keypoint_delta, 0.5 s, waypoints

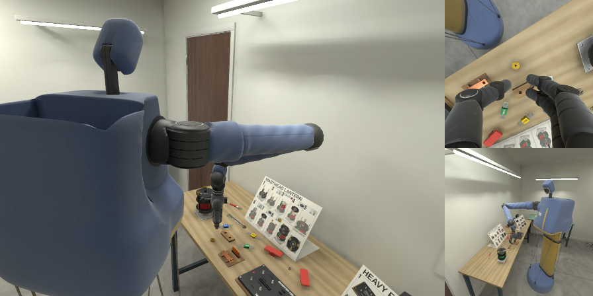R -3 810 1163, 0 100 4, 2 -4 100, 28, tips 0 -26 177, 15 24 178, -15 25 178. Base. Camera 1780, 1 32 95, 100 -3 0

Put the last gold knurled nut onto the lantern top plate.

R505505496499498487499502496t500500500i500500500m500500500 B500500500
